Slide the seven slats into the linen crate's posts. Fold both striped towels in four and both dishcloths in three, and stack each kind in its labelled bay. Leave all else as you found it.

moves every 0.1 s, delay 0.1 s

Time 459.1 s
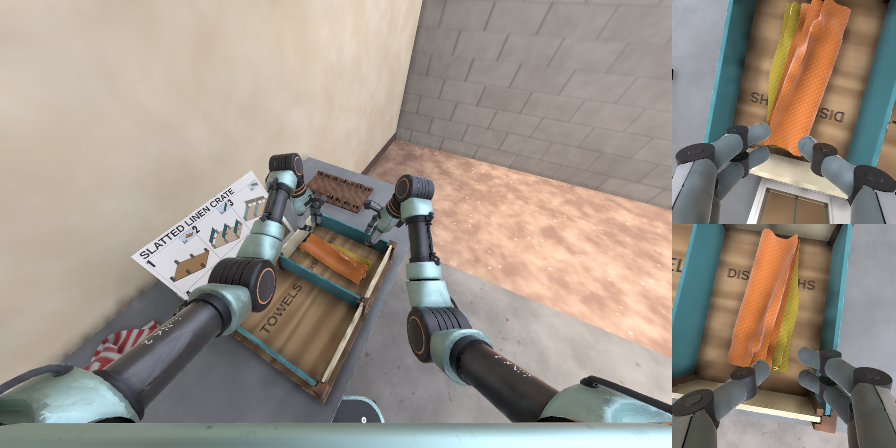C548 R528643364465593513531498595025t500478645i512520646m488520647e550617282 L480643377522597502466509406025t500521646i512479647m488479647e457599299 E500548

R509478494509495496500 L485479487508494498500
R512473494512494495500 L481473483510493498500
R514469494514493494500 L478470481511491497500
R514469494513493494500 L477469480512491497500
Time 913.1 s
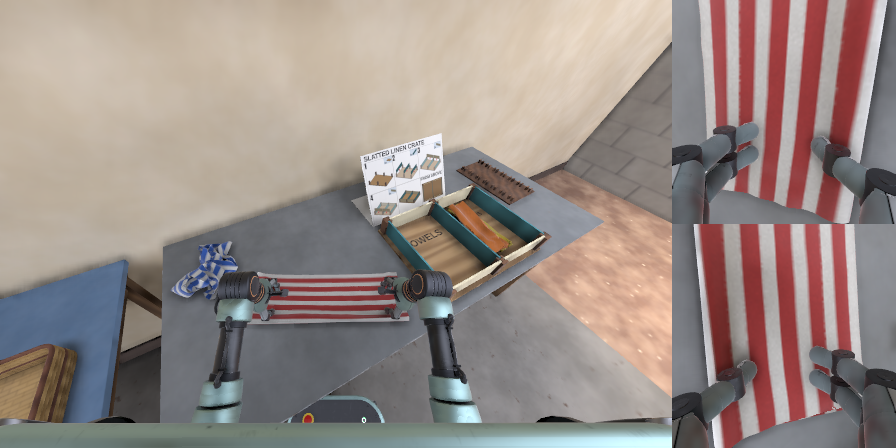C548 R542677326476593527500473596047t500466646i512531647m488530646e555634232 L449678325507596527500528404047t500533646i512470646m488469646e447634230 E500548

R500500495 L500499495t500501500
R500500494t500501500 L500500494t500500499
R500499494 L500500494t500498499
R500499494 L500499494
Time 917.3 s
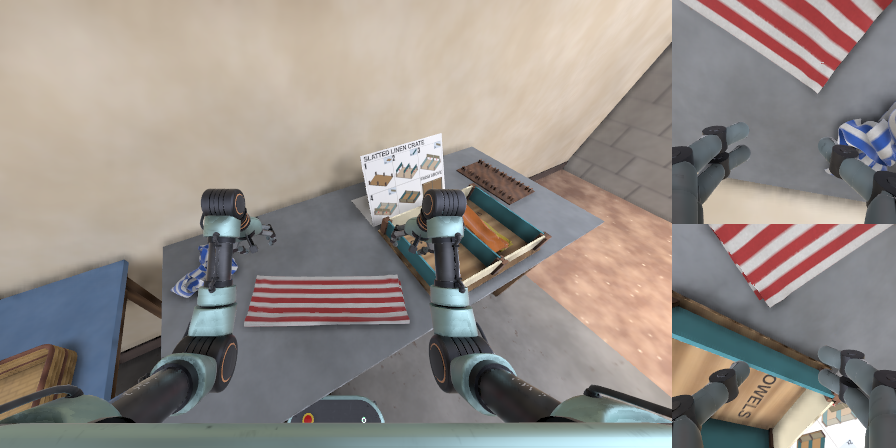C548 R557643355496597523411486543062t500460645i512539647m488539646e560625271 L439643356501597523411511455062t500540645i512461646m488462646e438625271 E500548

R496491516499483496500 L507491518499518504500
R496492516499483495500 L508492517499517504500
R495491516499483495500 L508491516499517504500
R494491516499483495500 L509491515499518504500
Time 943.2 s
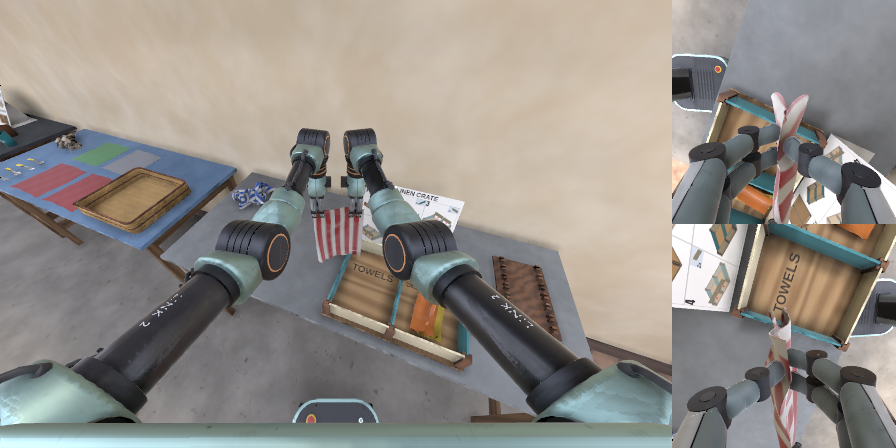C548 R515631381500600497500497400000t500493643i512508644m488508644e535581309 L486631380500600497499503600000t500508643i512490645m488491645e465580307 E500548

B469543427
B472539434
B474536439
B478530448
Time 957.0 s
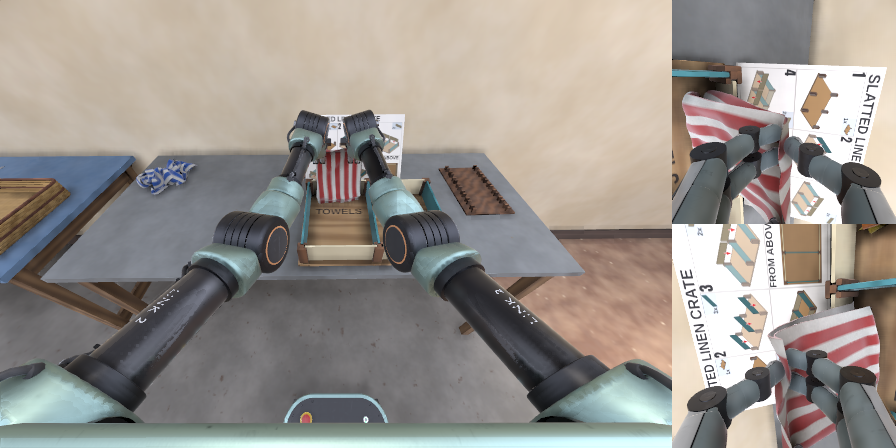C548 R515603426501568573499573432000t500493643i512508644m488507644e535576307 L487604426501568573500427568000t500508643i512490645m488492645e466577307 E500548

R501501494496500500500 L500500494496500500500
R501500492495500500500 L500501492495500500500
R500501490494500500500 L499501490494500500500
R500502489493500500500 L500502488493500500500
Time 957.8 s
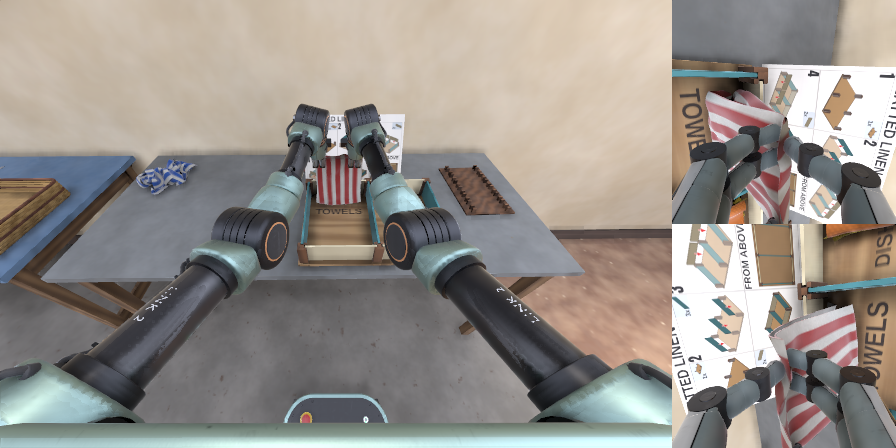C548 R515606419500579561498561421000t500493643i512508644m488507644e536575308 L487606419501579562500438579000t500508643i512490645m488492645e466575308 E500548

R501504487492500500500 L500504487492500500500
R500505486492500500500 L500505486493500500500
R500505486492500500500 L500505486493500500500
R500506486493500500500 L500506486492500500500i500520490
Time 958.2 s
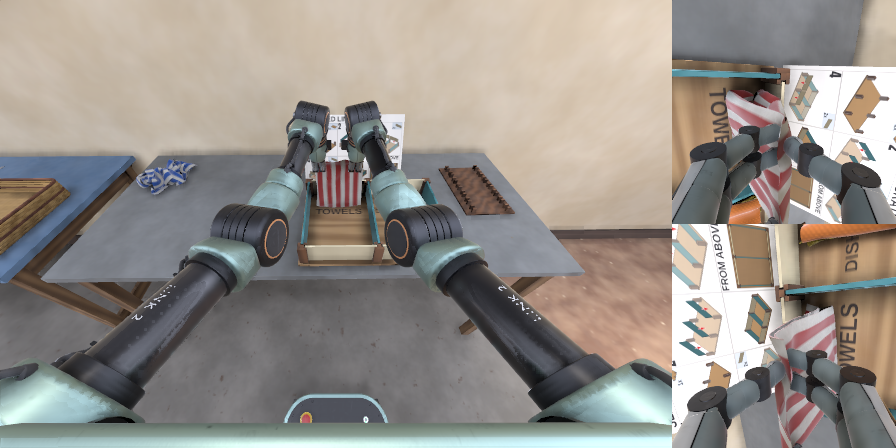C548 R515608414500586552499552414000t500493643i512508644m488507644e536574308 L487608414501585552500448585000t500508643i512490645m488492645e466574308 E500548

R501506486493500500500 L500506485492500500500
R501507485492500500500 L499507485492500500500
R501507485492500500500 L500508485492500500500
R500508484492500500500 L500509485492500500500
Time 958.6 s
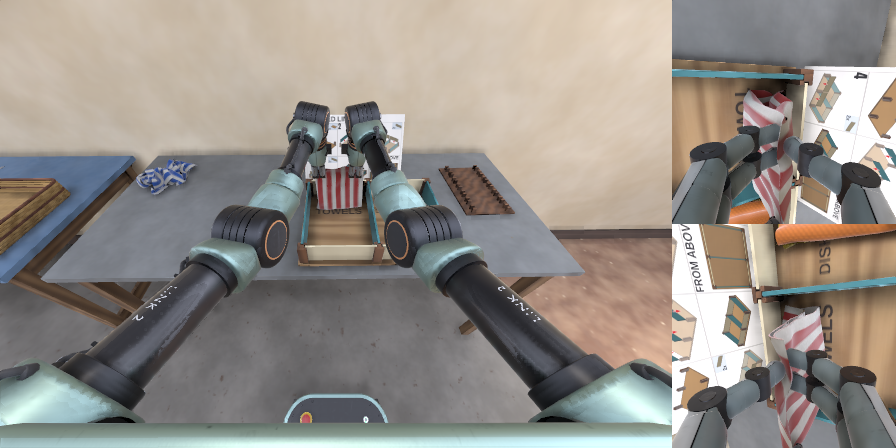C548 R515611408500591542499542409000t500493643i512508644m488507644e536574308 L487611408501591543500457591000t500508643i512490645m488492645e466574308 E500548

R500510484492500500500 L500509484493500500500
R500511484492500500500 L499511484492500501500
R501512484493500500500 L500512484492500501500
R501513484493500500500 L500512484493500500500
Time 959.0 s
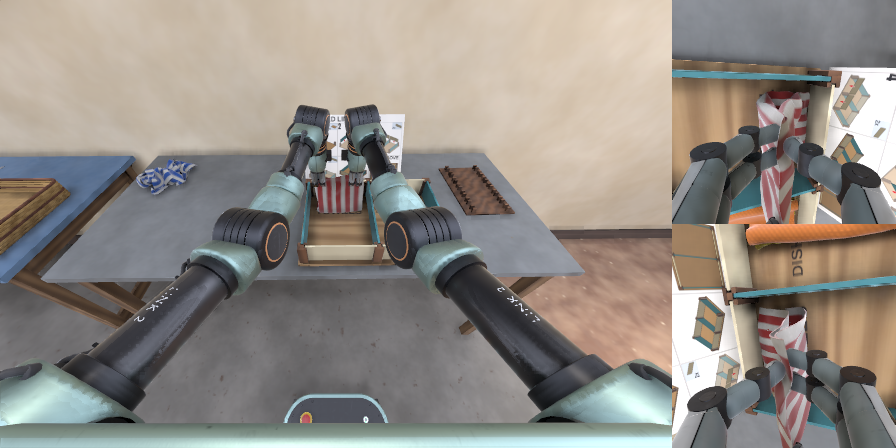C548 R515616402500595531499531405000t500493643i512508644m488507644e536575308 L487616402500595532500468595000t500508643i512490645m488492645e466575308 E500548

R500514484492500500500 L500514484493500500500
R500514484492501500500 L499514485492500500500
R501514484492501500500 L500515484492500500500
R501515484492500500500 L500515484493500500500
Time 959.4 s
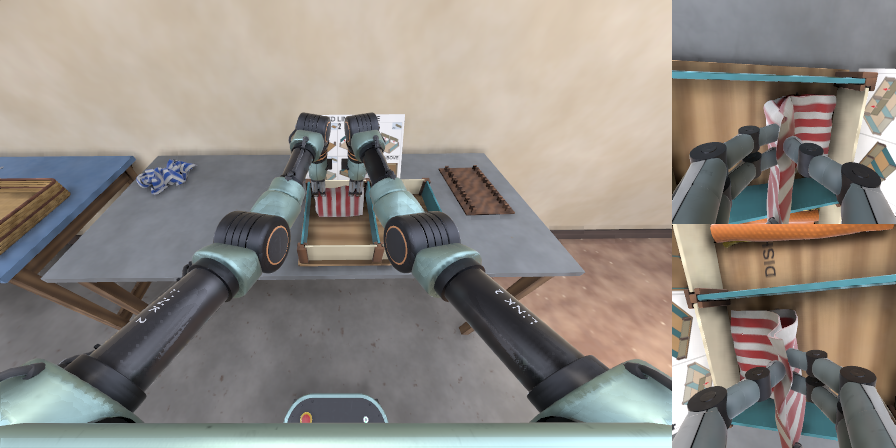C548 R515622395500598521498521402000t500493643i512508644m488507644e536577307 L487622395500598521500479598000t500508643i512490645m488492645e466576307 E500548

R500514485493500500500 L500515484493500500500
R500514485494500500500 L500514485493500500500
R500514486494500501500 L499514486493500500500
R500515486494500501500 L499515486494500500500
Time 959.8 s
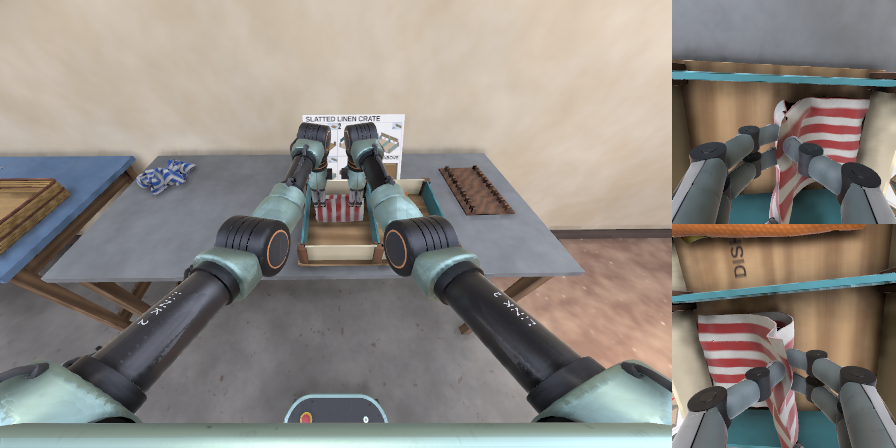C548 R515628390500599511498511401000t500493643i512508644m488507644e536579306 L487628390500599512500488599000t500508643i512490645m488492645e466578306 E500548

R500515486494500500500 L500515486494500500500
R500514486494500500500 L500515485494500500500
R500513487494500500500 L499512487494500500500
R500511489495500500500 L499511490495500500500
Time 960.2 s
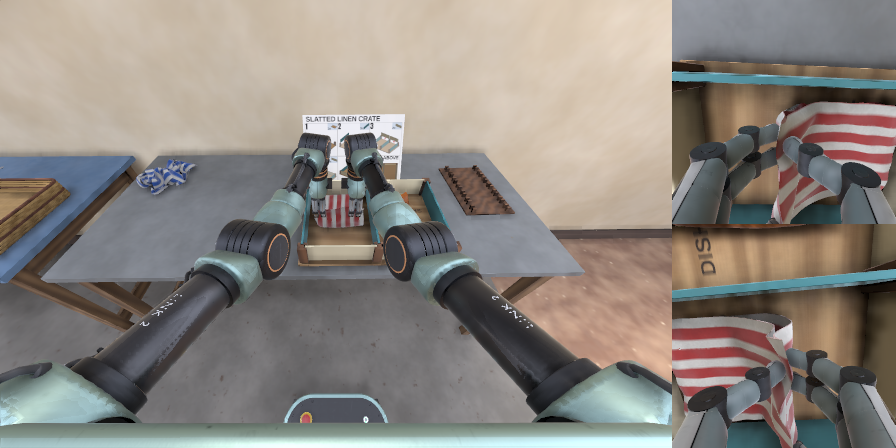C548 R515635384499600502498502400000t500493642i512508645m488507644e536582306 L487635383500600502500498600000t500508643i512490646m488492645e466581306 E500548

R500508492496500500500 L500508492496500500500
R500505494 L500505494
R500502497499500500500 L500501497499500500500
R500500498 L500500498
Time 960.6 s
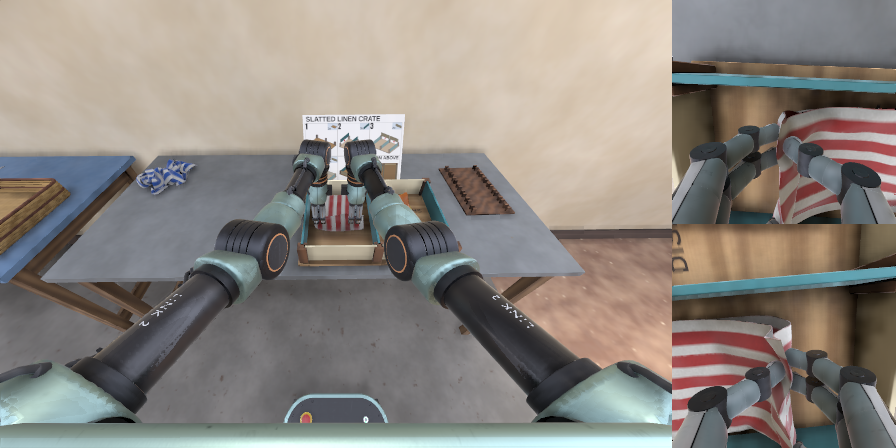C548 R515639380499600496498496400000t500493642i512508645m488507644e536582306 L487639380500600496500504600000t500508643i512490646m488492645e465581306 E500548

hold
hold
hold
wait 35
R500503497 L500502497
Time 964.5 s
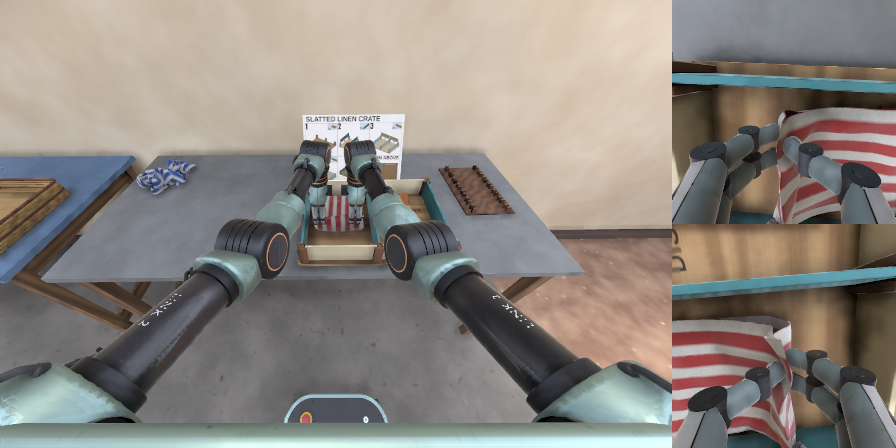C548 R515639380499600495498495400000t500493642i512508645m488507644e537581306 L487639380500600496500504600000t500508643i512490646m488492645e465580306 E500548

R501507496 L500506496
R501512494499500500500 L500511495499500500500
R501514494498500499500 L499515494498500500500
R500516493 L499516493498500500500
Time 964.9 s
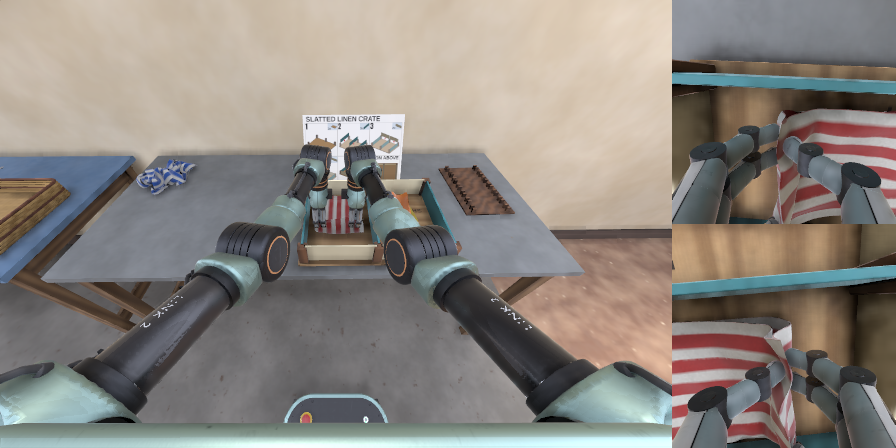C548 R515642379499600495498495400000t500493642i512508645m488507644e537583305 L487642379500600495500505600000t500508643i512490646m488492645e465581305 E500548

R500516493499499500500 L499517492498500500500
R501517492498499500500 L499516492
R501516492498500500500 L500515491498500500500
R501512493 L500513492
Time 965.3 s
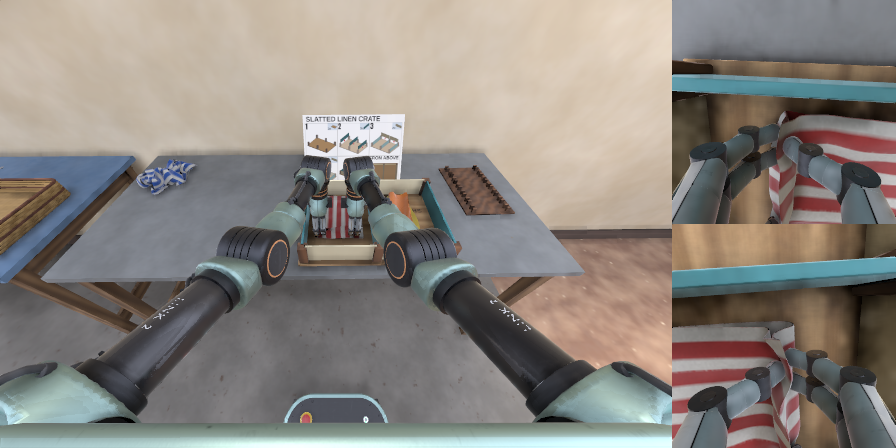C548 R515651376500600491499491400000t500493642i512508645m488507644e537585305 L487650376500600492500508600000t500508643i512490646m488491645e465583305 E500548

R501509494499500500500 L499508495
L499505497
hold
hold
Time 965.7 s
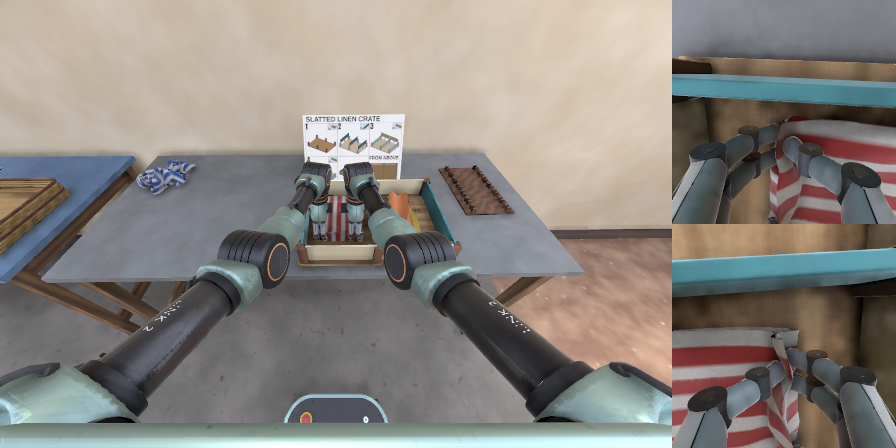C548 R516654375500600490499490400000t500493642i512508645m488507644e537586304 L487654375500600491500509600000t500508643i512490646m488491645e465585304 E500548

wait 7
R500496500 L499496499
R500491501501501500500 L499491501
R500485503502501500500 L499485503501500501500
R500480505502500500500 L499479505502500501500
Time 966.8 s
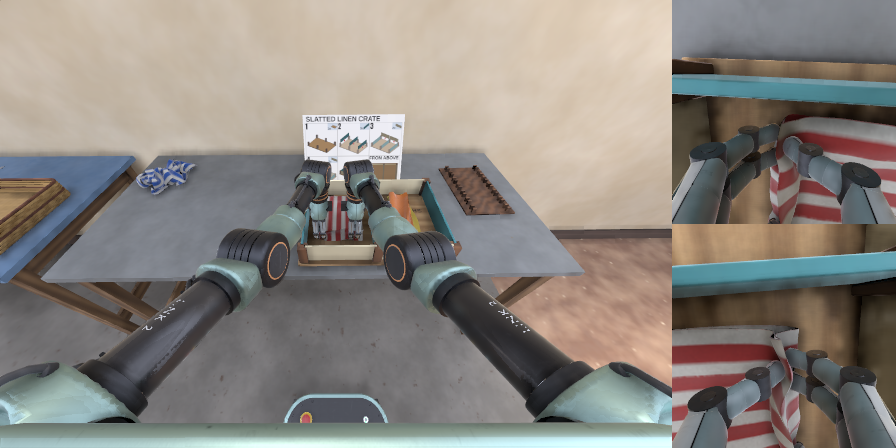C548 R515651375500600491498491400000t500493642i512508645m488507644e537586304 L487651375500600491500509600000t500508643i512490646m488491645e465584304 E500548

R501474509503500500500 L499474507503500500500
R501471510504500500500 L499471510504500500500
R500471512506500499500 L499472512505500500500
R500471514508500499500 L500472514507500500500
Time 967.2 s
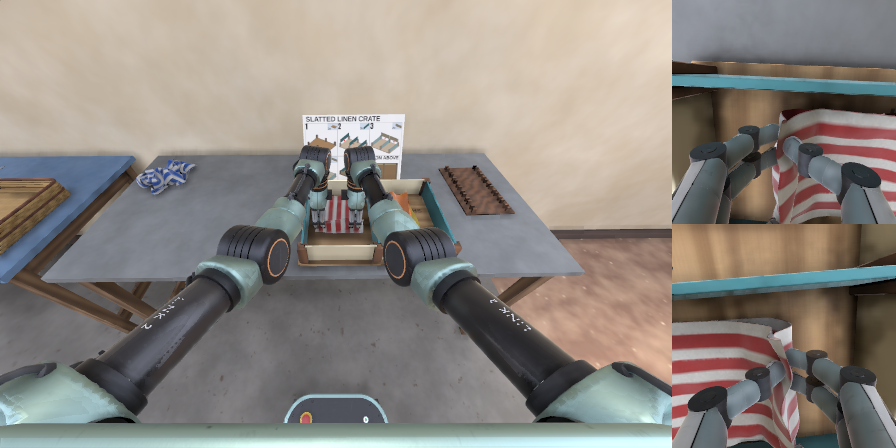C548 R515641379500600496498496400000t500493642i512508645m488507644e536584305 L487641379500600496500504600000t500508643i512490646m488491645e465583305 E500548

R501473516509500500500 L499473515509500500500
R501475517509500500500 L500474517509500500500
R501475519509500500500 L500475518509500500500
R500475519509500500500 L499475519509500501500
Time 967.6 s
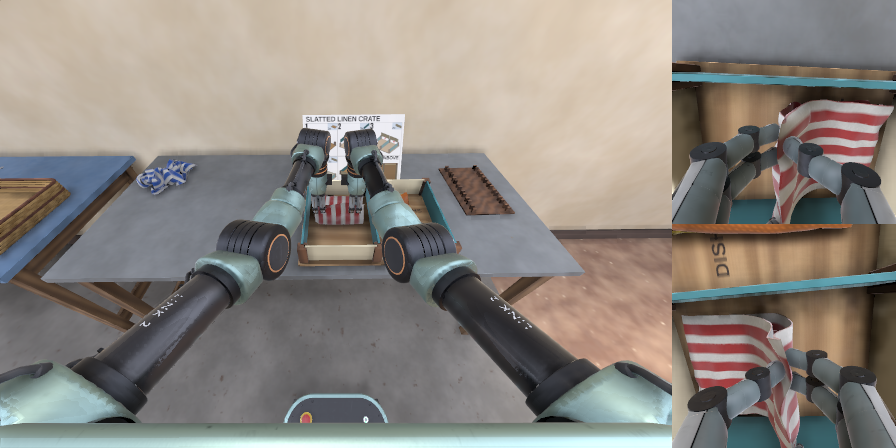C548 R515630387500600509498509400000t500493642i512508645m488507644e536582305 L487630387500600508500492600000t500508643i512490646m488491645e466580306 E500548

R500475519510500500500 L499475520510500500500
R500474519510500500500 L499475520510500500500
R500474520511500500500 L499474520511500500500
R500473520511500500500 L500474520512500500500
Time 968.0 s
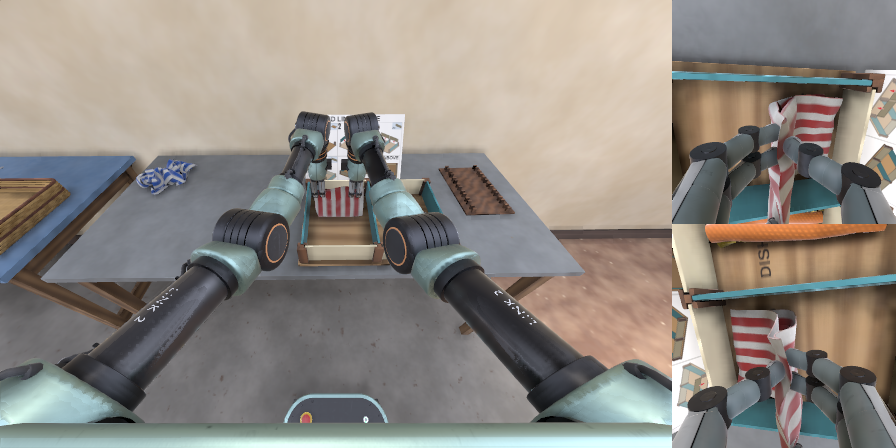C548 R515620396500598522498522402000t500493642i512508645m488507644e536577307 L487620396500598521500479598000t500508643i512490646m488491645e466575307 E500548

R500474520511500500500 L500473520512500500500
R501474520512500500500 L500474520511500500500
R501476519512500499500 L499476520511500500500
R500477519512500499500 L499479519512500500500
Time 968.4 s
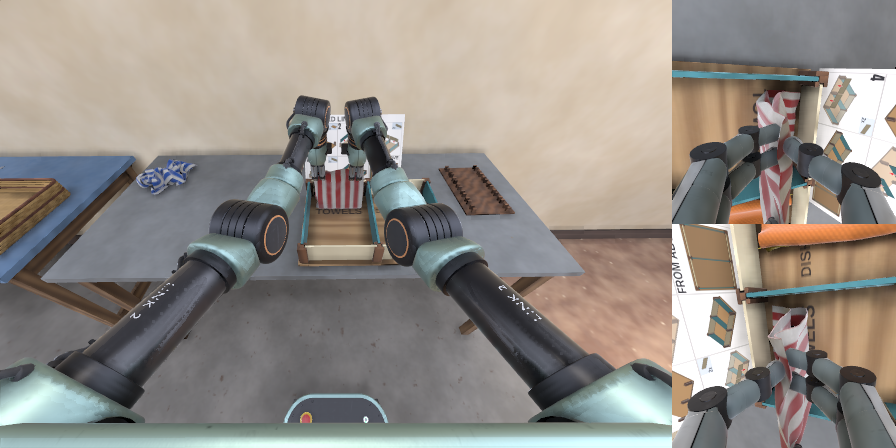C548 R515609405500593538498538407000t500493642i512508644m488507644e536573308 L487609405500593537500463593000t500508643i512490645m488492645e466571308 E500548

R500480520512500500500 L499481519512500500500
R500484519512500500500 L500483519512501500500
R501485519512500500500 L500485519512500500500
R500487518512500500500 L499487518512500500500
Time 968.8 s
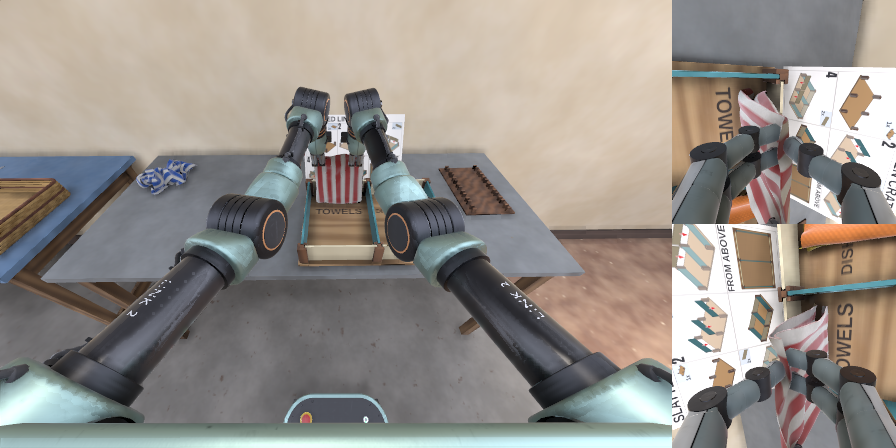C548 R515601414501585553499553415000t500493643i512508644m488507644e535571309 L487601414500585552500448585000t500508643i512490645m488492645e466569309 E500548

R500488518512500500500 L499488518513500500500
R500491517512500500500 L499491517512500500500
R500494517512501500500 L499495517512500500500
R500499516512501500500 L499498516512500500500
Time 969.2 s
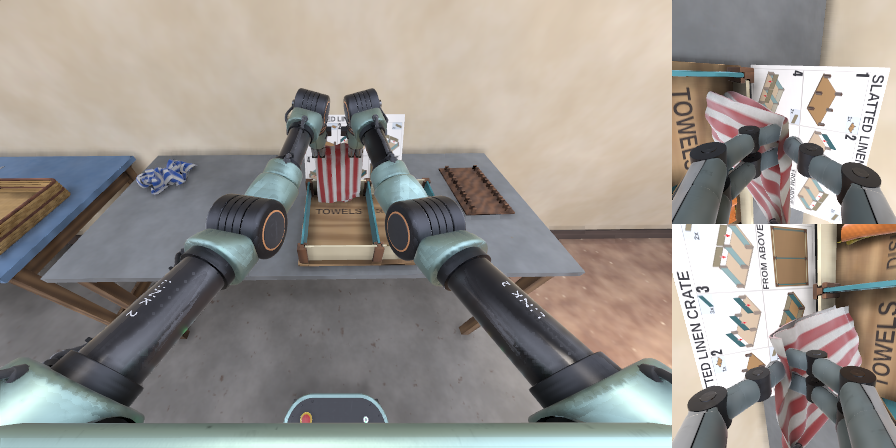C548 R515596423501575566499566425000t500493643i512508644m488507644e536570309 L487597423500575566500434575000t500508643i512490645m488492645e466569309 E500548

R500501515512500500500 L499501515512500500500
R500502514512500500500 L499502514512500500500
R501503513511500500500 L499503513511500500500
R501504510509500500500 L499504510509500500500
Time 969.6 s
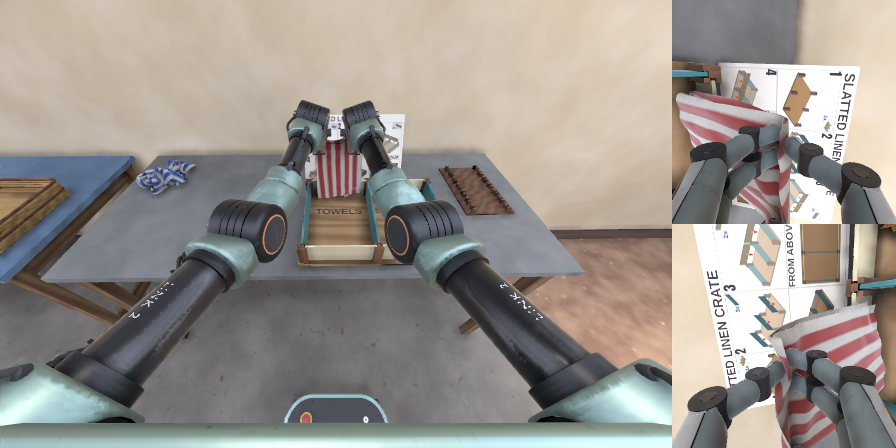C548 R515596430501563578499578437000t500493643i512508644m488507644e536572309 L487597430500563577500423563000t500508643i512490645m488492645e465571309 E500548

R501504506507500500500 L499504507507500500500
R501503503505500500500 L500503504505500500500
R500501501
hold
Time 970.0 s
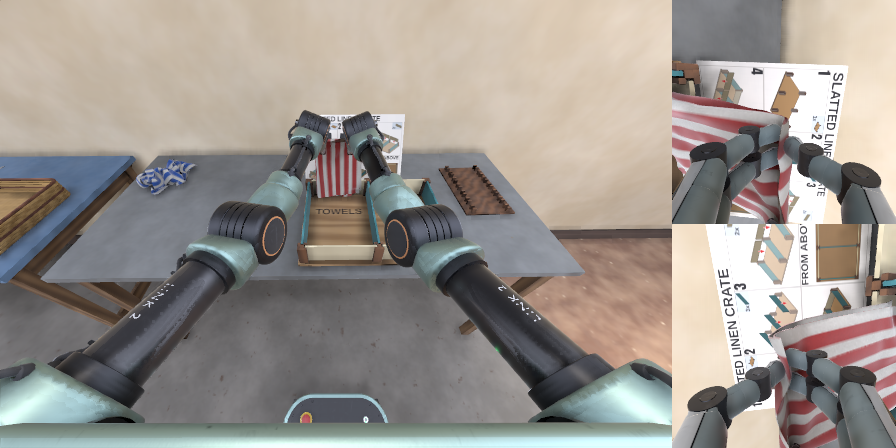C548 R515598433501556583499583444000t500493643i512508644m488507644e536574308 L487598433500556583500417556000t500508643i512490645m488492645e465572308 E500548

hold
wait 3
R501501497499500500500 L499501497499500499500
R501502496498500500500 L499503495498500499500
R501504493496500500500 L499505493497500500500
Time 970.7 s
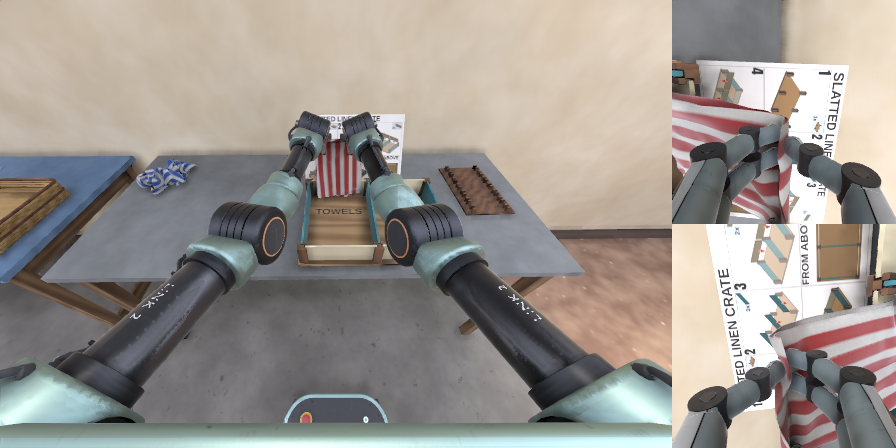C548 R515598433501556583499583444000t500493643i512508644m488507644e536573308 L487598433500556583500417556000t500508643i512490645m488492645e465573308 E500548

R501505491495500500500 L500505491495500500500
R501506489493500500500 L499505488493500499500
R501505488492500500500 L499505487493500499500
R501503487492500500500 L499504487492500500500
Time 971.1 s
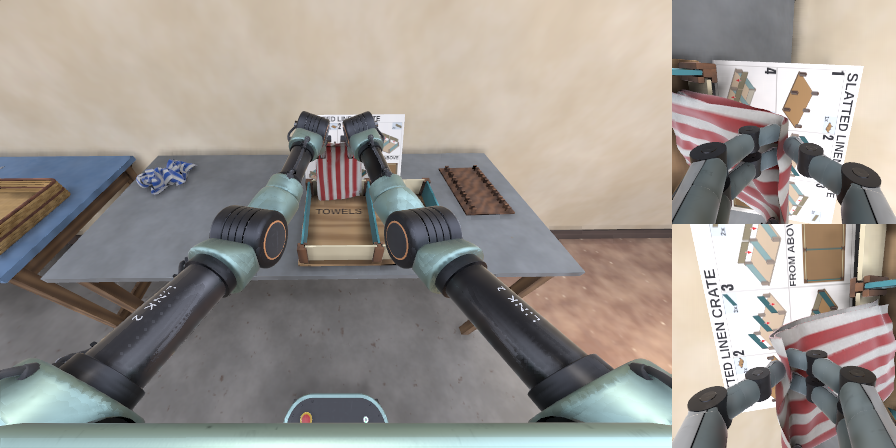C548 R515601430501562578499578438000t500493643i512508644m488507644e536574308 L487601430501562578499422562000t500508643i512490645m488492645e465575308 E500548

R502503487492500500500 L500502487492500500500
R502503486492500500500 L500501486491500500500
R501503486491500501500 L500503486491500501500
R501503485491500500500 L499502486492500501500
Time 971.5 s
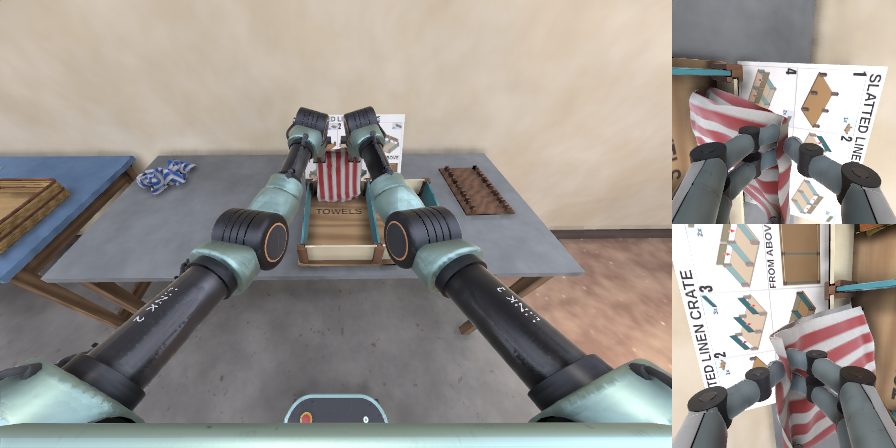C548 R515602426501570572499572430000t500493643i512508644m488507644e536575308 L487603425501570572499428570000t500508643i512490645m488492645e465575308 E500548

R501503486492500500500 L499503485492500500500
R500505485491500500500 L499504485491499500500
R500505484491500500500 L499505485491500500500
R501505484491500500500 L500505485491500500500
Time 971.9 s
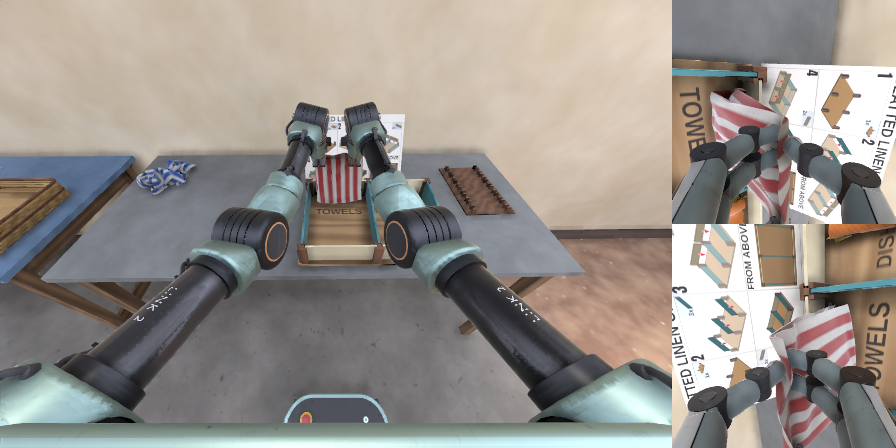C548 R515605419500579561499561421000t500493643i512508644m488507644e536574308 L487605419501579561499439579000t500508643i512490645m488492645e466574308 E500548

R501507484491500500500 L499507484491500500500
R501508484492500500500 L499507484492500500500
R501509484492500500500 L500510484492500500500
R501511484491500500500 L500511484491500500500
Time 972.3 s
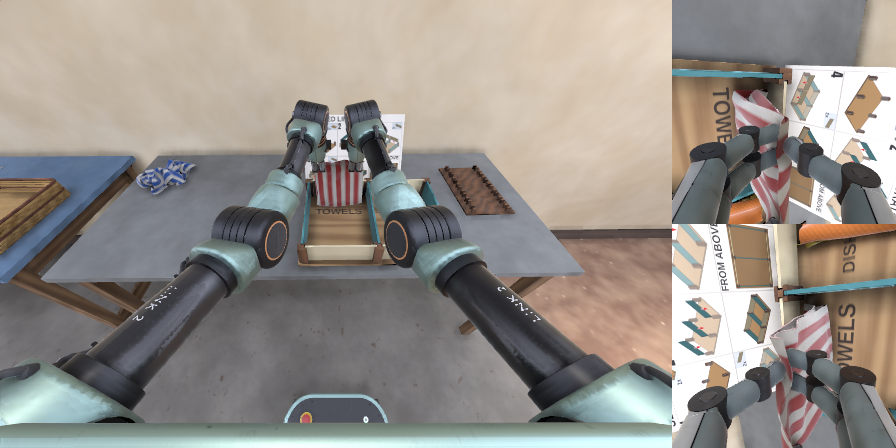C548 R515608413500586551499551414000t500493642i512508644m488507644e536575308 L487608413501586551499449586000t500508643i512490645m488492645e466574308 E500548

R501512484491501500500 L500512484491500500500
R501513484492501500500 L499512484492500501500
R500513484492500500500 L499514483492500501500
R501514484491500500500 L500514484492500500500
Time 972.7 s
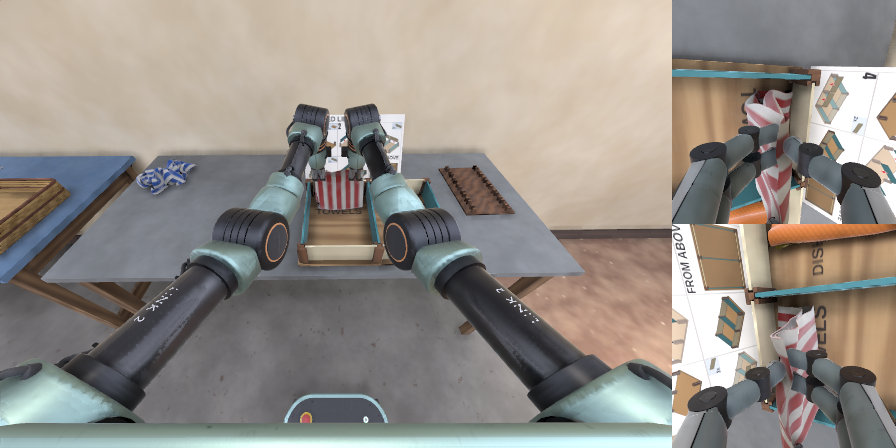C548 R515613407500591540498540409000t500493642i512508644m488507644e536576307 L487613406501591540500460591000t500508643i512490645m488492645e466575307 E500548

R501514484492500500500 L500514485492500500500
R501515484492500500500 L499515484492500500500
R500516484492500500500 L499516483492500500500
R501516484493500500500 L500517484492500500500
